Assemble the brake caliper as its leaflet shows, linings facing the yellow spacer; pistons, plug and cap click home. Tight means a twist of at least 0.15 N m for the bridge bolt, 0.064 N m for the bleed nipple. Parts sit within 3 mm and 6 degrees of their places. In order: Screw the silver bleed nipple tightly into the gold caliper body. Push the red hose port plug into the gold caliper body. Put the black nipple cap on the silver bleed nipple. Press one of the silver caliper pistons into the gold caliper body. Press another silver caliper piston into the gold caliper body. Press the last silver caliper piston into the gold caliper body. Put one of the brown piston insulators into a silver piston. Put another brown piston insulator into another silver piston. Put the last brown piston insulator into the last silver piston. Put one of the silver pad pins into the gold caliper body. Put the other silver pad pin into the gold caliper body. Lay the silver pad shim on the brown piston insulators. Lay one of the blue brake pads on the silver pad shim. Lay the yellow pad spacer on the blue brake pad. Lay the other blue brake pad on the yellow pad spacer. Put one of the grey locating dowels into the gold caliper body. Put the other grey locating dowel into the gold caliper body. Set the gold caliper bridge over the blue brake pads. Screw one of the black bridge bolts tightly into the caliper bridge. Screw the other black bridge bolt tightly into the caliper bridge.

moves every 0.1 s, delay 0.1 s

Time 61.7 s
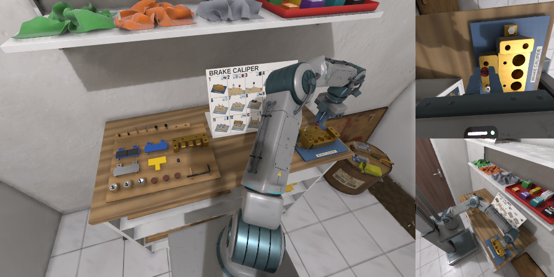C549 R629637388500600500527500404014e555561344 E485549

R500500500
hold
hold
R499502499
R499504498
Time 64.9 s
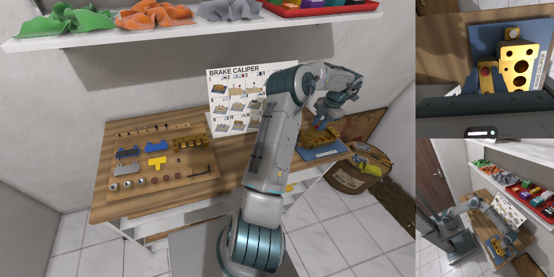C549 R629640388500600500527500404025e555562344 E485549

R486483496500498500500
R471483492500496500503
R457486489500492500500
R449491487500488500500e459470483
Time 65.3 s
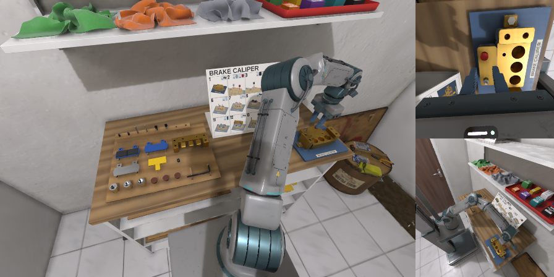C549 R622635386500600500531500405028e550556342 E485549

R445495486500486500500
R444497485500486500500
R445499485499486500500
R446500485499486500500
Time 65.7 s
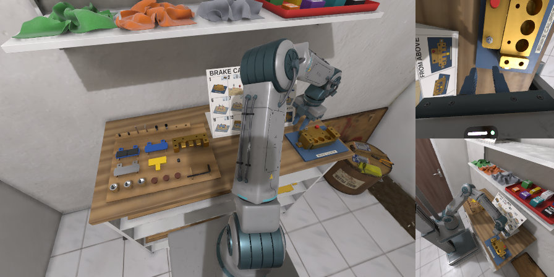C549 R599633380501600501549501413028e534544333 E485549

R445500486499486500500
R445500485500486500500
R445501485500486500500e478482468
R445502486500485501500e481485469
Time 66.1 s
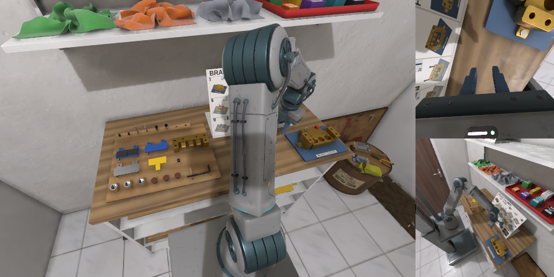C549 R576633374501600501565500424028e523534320 E485549

R445502486499485500500
R445502485499486500500
R445502485500486500500
R446502486500486501500
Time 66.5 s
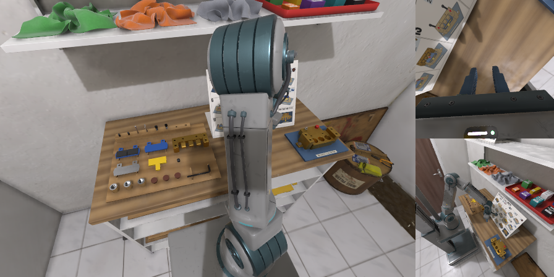C549 R554634368501600501580500440028e516528306 E485549

R446502486500486501500
R445502486499486500500
R445503485499486500500
R445503485500486500500
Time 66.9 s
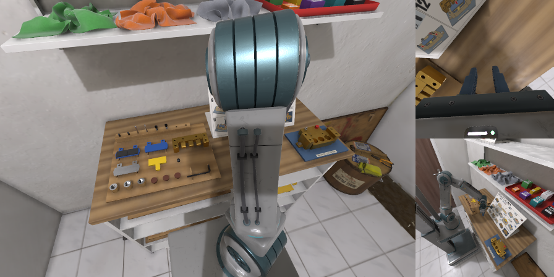C549 R531635362501600501590500457028e515524295 E485549

R445503485500486501500
R445503485500485501500
R445504486500485500500
R446504485500486500500
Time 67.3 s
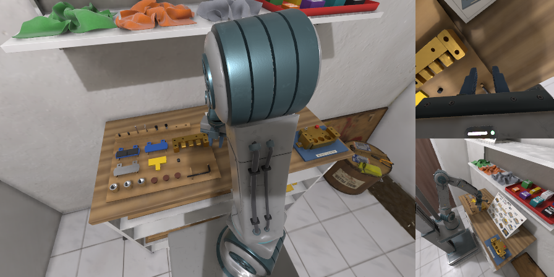C549 R508636356500600501597500477028e514522288 E485549

R446505485500486500500e483502496
R446507486500487501500e479504497
R449508487500491501500
R456509488499495501500
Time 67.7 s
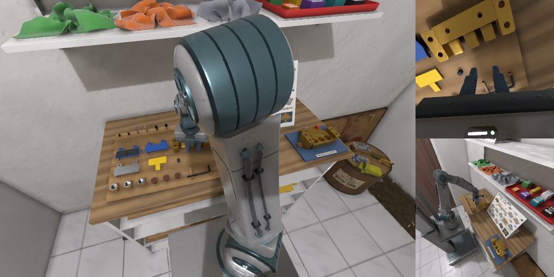C549 R483639350500600501600500497028e506524286 E485549

R468510491
R479511494
R489506497
hold
